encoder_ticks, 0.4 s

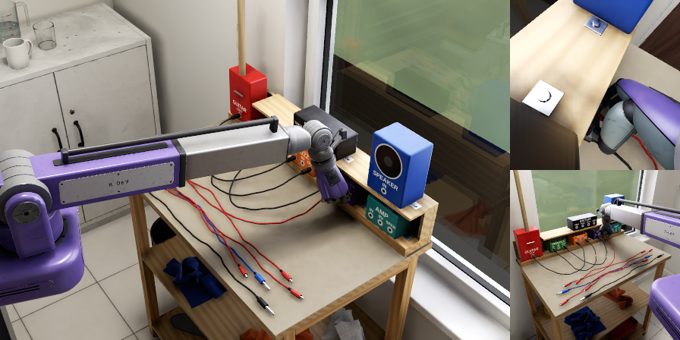R joints -8 84 253 -9 -71 88, 836 118 884, 8 50 -86, 30 -84 -45, 0, tips 17 39 104, 19 57 103, 7 32 70, -8 29 64, -17 31 57. Torso joints 683. Base. Camera 228 -1182 2053, 22 76 -61, 96 -28 0
1951,3003,253,1950,1244,3052,0,17,39,104,19,57,103,7,32,70,-8,29,64,-17,31,57,683,0,0,2048

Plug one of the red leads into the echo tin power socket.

1950,3004,263,1950,1244,3053,0,21,62,84,24,36,85,7,32,70,-8,29,64,-16,31,57,683,0,0,2048
